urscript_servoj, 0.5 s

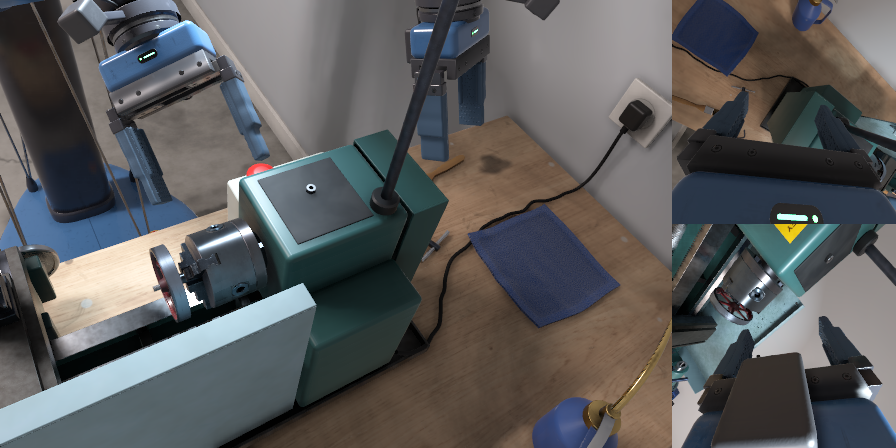R joints -32 33 84 -25 -66 -120, 714 77 303, 83 7 -55, 24 85 46, 94. L joints 12 46 71 3 -91 -166, 752 354 291, 45 5 -89, 41 -90 15, 94. Torso joints 819. Camera 1053 -46 682, -48 41 -78, 50 85 14
servoj([-0.5550, 0.5749, 1.4700, -0.4311, -1.1502, -2.0912]) # right
rq_move(0) # right
servoj([0.2177, 0.8111, 1.2460, 0.0473, -1.5930, -2.8892]) # left
rq_move(0) # left
set_torso([0.819])

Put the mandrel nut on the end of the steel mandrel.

servoj([-0.6195, 0.5077, 1.3685, -0.6431, -0.6777, -2.2251]) # right
